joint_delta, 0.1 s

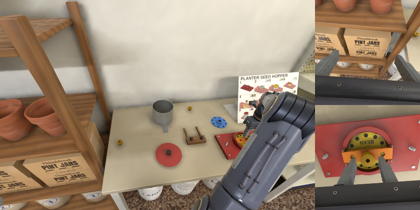R joints 58 28 -5 70 -7 64 136, 285 -674 951, 0 0 -100, -28 -96 0, 42. L joints 34 -31 -9 130 41 44 91, 329 341 1137, 80 -17 -57, -23 -97 -4, 110. Torso joints 524. Base. Camera 49 -36 1548, 70 -31 -64, -41 -91 0

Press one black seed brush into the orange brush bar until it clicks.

R489476507503490523458500 L500500500500500500500500 B500500500
